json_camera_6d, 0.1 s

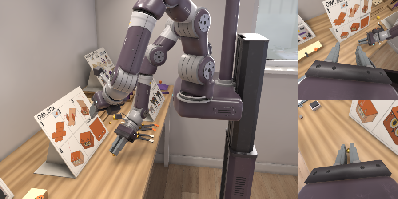R -157 232 1216, -52 79 -32, -74 -23 64, 14. L -165 40 919, -43 43 79, 81 -20 55, 50. Base. Camera 1478, 0 -94 -33
{"right": {"position": [-0.157, 0.232, 1.216], "rotation": [-0.429, -0.570, -0.701, -0.739, -0.225, 0.635], "gripper": 0.014}, "left": {"position": [-0.165, 0.040, 0.919], "rotation": [-0.393, -0.882, 0.261, 0.812, -0.200, 0.549], "gripper": 0.050}, "base": [0.000, 0.000, 0.000]}

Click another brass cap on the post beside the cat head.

{"right": {"position": [-0.147, 0.203, 1.255], "rotation": [-0.458, -0.579, -0.675, -0.695, -0.241, 0.678], "gripper": 0.000}, "left": {"position": [-0.165, 0.040, 0.920], "rotation": [-0.394, -0.881, 0.263, 0.811, -0.199, 0.550], "gripper": 0.050}, "base": [0.000, 0.000, 0.000]}
